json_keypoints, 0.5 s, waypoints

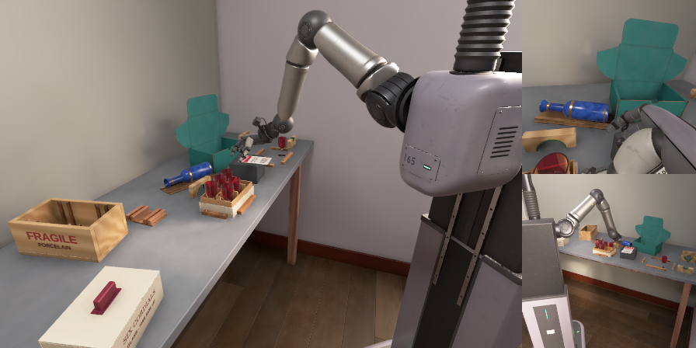R 367 -542 123, 65 15 -75, 23 -97 0, 35, tips 12 6 105, 13 72 105, 5 37 62, -8 33 55. Base. Camera 560 419 468, -26 -88 -39, -96 28 0
{"arm": {"points": [289.3, -560.6, 212.2, 360.7, -515.4, 122.7, 373.3, -569.4, 122.6], "thumb": [12.2, 6.3, 104.5], "index": [12.7, 71.7, 105.4], "middle": [5.4, 36.8, 62.2], "ring": [-8.2, 33.5, 55.4]}, "base": [0.0, 0.0, 0.000]}

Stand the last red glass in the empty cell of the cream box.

{"arm": {"points": [146.1, -669.0, 213.5, 230.4, -670.0, 123.8, 211.5, -721.8, 123.6], "thumb": [12.4, 5.6, 104.5], "index": [12.7, 71.9, 105.4], "middle": [5.5, 36.8, 62.3], "ring": [-8.2, 33.5, 55.5]}}
